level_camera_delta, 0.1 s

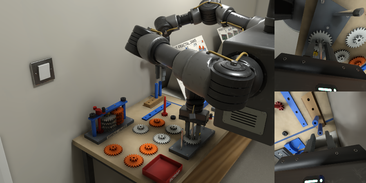R 117 559 1366, 0 100 0, -65 0 76, 31. L 218 645 942, 0 100 0, -87 0 50, 31. Base. Camera 1487, -1 42 91, 100 2 0

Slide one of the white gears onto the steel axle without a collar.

R500522500 L500487500500500500515
